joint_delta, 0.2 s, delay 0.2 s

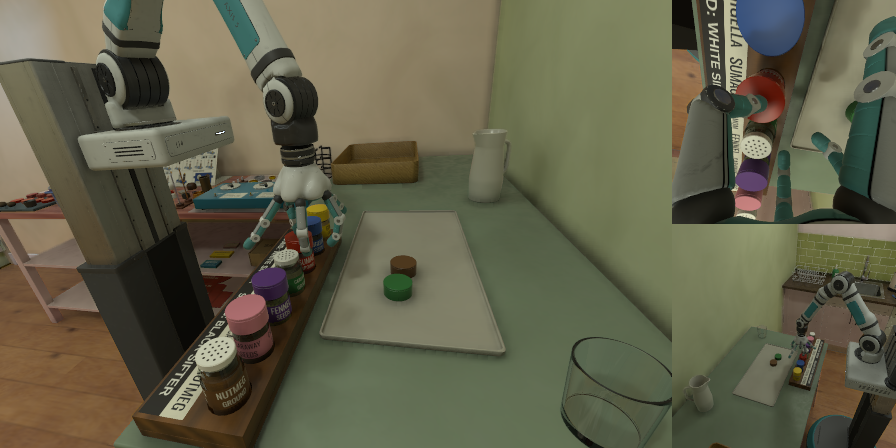R joints 22 35 117 2 29 21, 477 -167 129, -1 2 -100, 71 -70 -3, 75, tips 0 -44 144, 112 -37 129, 27 37 147, -27 37 146, -110 -36 132. Torso joints 872. Base. Camera 646 -690 390, -19 90 -40, 98 17 -9

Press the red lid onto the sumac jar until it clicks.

R497520507485458518503t500495505i500500500m500500500r500500500l496499496 T498 B500500500
